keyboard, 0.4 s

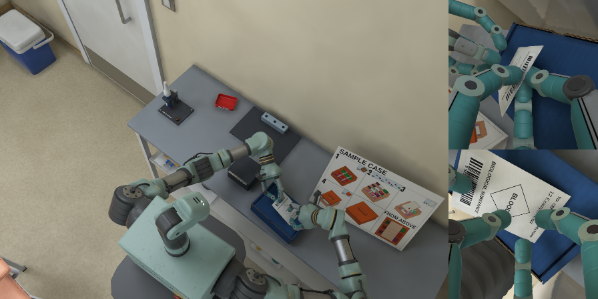R 288 1413 492, -38 85 37, 60 53 -59, 28, tips 0 -22 147, 19 11 146, -19 11 146. L 229 1407 554, 29 44 -85, -95 26 -18, 0, tips 0 8 146, 8 -5 147, -5 -3 146. Base. Camera 1533, 1 87 49, 100 -1 0

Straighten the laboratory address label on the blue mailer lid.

R> a1 w1 L> a4 f13 w4
